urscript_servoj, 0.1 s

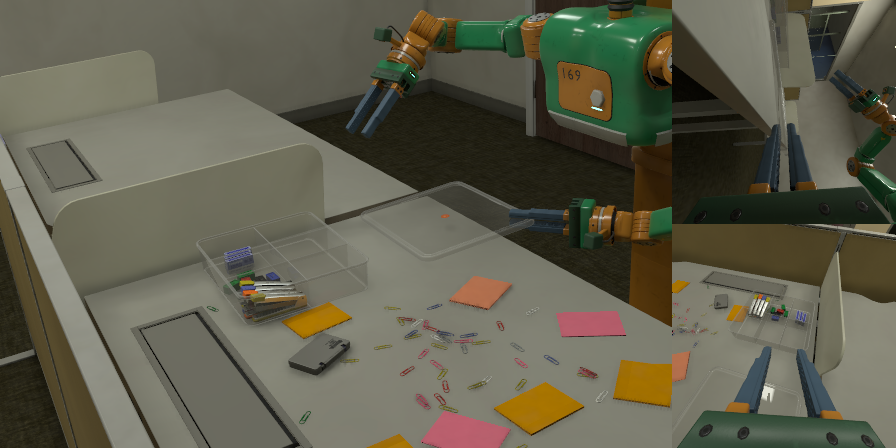R joints 78 71 -63 124 -118 68 46, 467 -210 211, 75 14 -65, 17 -99 -1, 37. L joints 27 43 -112 109 79 53 -143, 256 -32 32, 60 -80 -2, 2 -1 100, 9. Torso joints 705. Camera 1131 1105 668, -38 -84 -40, -89 45 -10
servoj([1.3626, 1.2433, -1.0960, 2.1715, -2.0599, 1.1891, 0.7990]) # right
rq_move(139) # right
servoj([0.4625, 0.7462, -1.9485, 1.8959, 1.3860, 0.9198, -2.4942]) # left
rq_move(228) # left
set_torso([0.705])

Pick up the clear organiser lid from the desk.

servoj([0.4727, 0.7717, -1.9451, 1.9334, 1.3779, 0.9165, -2.4920]) # left
rq_move(236) # left
